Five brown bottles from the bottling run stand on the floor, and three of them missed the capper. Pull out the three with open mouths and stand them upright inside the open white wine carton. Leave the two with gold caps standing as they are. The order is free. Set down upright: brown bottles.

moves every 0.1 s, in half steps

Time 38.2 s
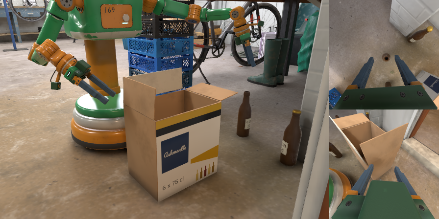C521 R456559439576564491488500401063e383529487 L599553535534594495488499401063e534496562

hold
hold
hold
R500504500 L499502502
R500516500e501516498 L499514502e500512503
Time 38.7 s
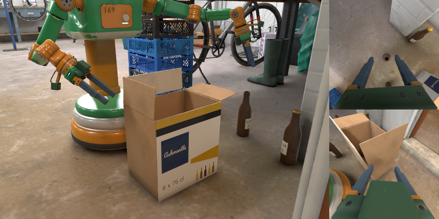C521 R456560439576564491488500401063e383529487 L599554535534594496488500401063e534496562

R497532500e501534498 L500532500e500530503
R497548500e500546500 L498546499e500544503
R500556500e502546501 L498554499e500550500
R500554500e502546501 L499552502e498548499
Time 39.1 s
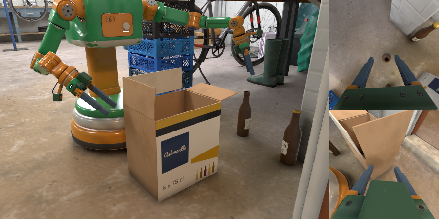C521 R456569439576564491488500401063e383538487 L599562535534594496488500401063e534504562

R500544500e500544500 L499544502e500546500
R499544502e500544500 L499542502e499546502
R499544502e501544498 L500542500e500544500
R500544500e501544498 L498542499e500544500
